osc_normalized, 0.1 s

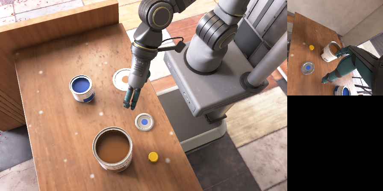R 378 122 180, 0 0 -100, 73 68 0, 79, tips 13 -6 104, 18 85 105, 3 85 105. Camera 498 385 735, -21 -40 -89, -92 38 5

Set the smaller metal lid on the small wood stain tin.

[-0.017, 0.034, -0.122, -0.001, 0.000, 0.098, -0.97, 0.000, 0.000, 0.000, 0.000, 0.000, 0.000, 0.000, 0.000, 0.000]
